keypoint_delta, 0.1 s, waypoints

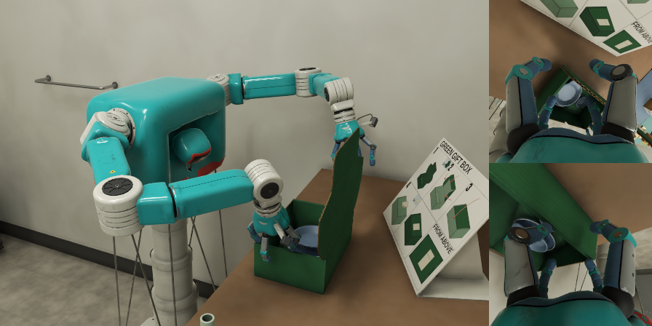R 72 566 935, 16 92 35, -90 -1 43, 75, tips 0 -43 123, 45 0 123, 0 45 123, -45 0 123. L 315 461 1182, 24 92 -30, 85 -34 -39, 75, tips 0 44 123, 44 0 123, 0 -44 123, -44 0 123. Base. Camera 1524, 0 36 93, 100 0 0

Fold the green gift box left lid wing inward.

R499510501505501496497501501t500498501i500500500m500500501r500500500 L500510500505497498497501500t500500500i500500500m500499500r499500500 B500500500
